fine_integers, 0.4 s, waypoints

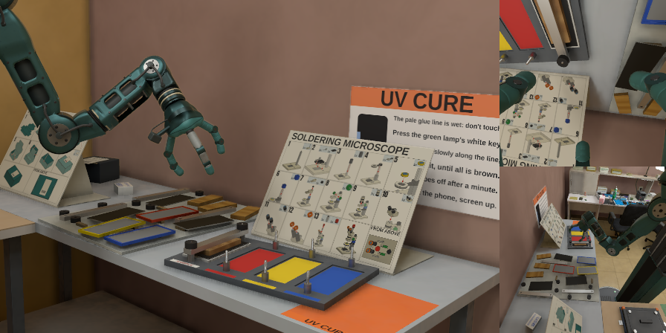R 436 -297 207, 41 -19 -89, 52 85 6, 113, tips 0 -65 152, 56 32 152, -56 32 152. Base. Camera -603 -1343 467, 74 64 -18, 66 -75 2
43575,-29704,20664,7446,25683,-991,11257,0,-6471,15239,5586,3225,15216,-5590,3227,15216,0,0,0

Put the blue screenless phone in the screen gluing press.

38368,-19773,11463,2692,29692,-388,11302,0,-6472,15198,5627,3233,15212,-5630,3235,15212,0,0,0
